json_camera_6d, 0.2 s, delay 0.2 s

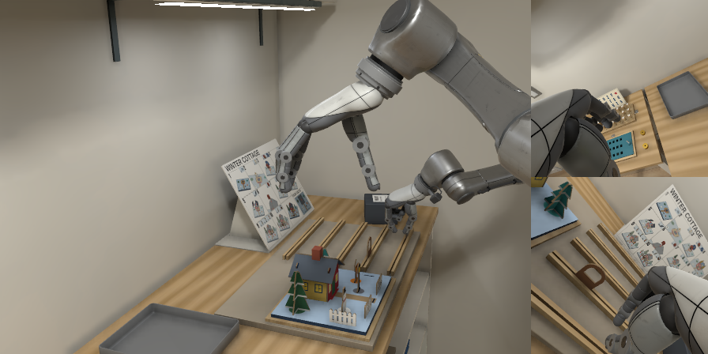R 384 148 1526, 12 86 49, -91 -10 40, 5, tips 16 35 134, 17 66 136, 7 47 80, -10 43 72. L 93 5 770, 4 96 27, 99 0 -14, 104, tips 9 10 133, 25 -112 135, 6 -113 135, -11 -113 131. Base. Camera 1465, -3 -96 -27
{"right": {"position": [0.384, 0.148, 1.526], "rotation": [-0.393, 0.493, -0.776, -0.912, -0.099, 0.399], "gripper": 0.005, "thumb": [0.016, 0.035, 0.134], "index": [0.017, 0.066, 0.136], "middle": [0.007, 0.047, 0.080], "ring": [-0.010, 0.043, 0.072]}, "left": {"position": [0.093, 0.005, 0.770], "rotation": [0.134, -0.273, 0.953, 0.990, 0.001, -0.139], "gripper": 0.104, "thumb": [0.009, 0.010, 0.133], "index": [0.025, -0.112, 0.135], "middle": [0.006, -0.113, 0.135], "ring": [-0.011, -0.113, 0.131]}, "base": [0.000, 0.000, 0.000]}

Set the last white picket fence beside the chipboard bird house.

{"right": {"position": [0.425, 0.129, 1.613], "rotation": [-0.369, 0.580, -0.726, -0.913, -0.081, 0.400], "gripper": 0.005, "thumb": [0.016, 0.035, 0.134], "index": [0.017, 0.066, 0.136], "middle": [0.007, 0.047, 0.080], "ring": [-0.010, 0.043, 0.071]}, "left": {"position": [0.093, 0.005, 0.771], "rotation": [0.134, -0.273, 0.953, 0.990, 0.001, -0.139], "gripper": 0.104, "thumb": [0.009, 0.010, 0.133], "index": [0.025, -0.112, 0.135], "middle": [0.006, -0.113, 0.135], "ring": [-0.011, -0.113, 0.131]}, "base": [0.000, 0.000, 0.000]}
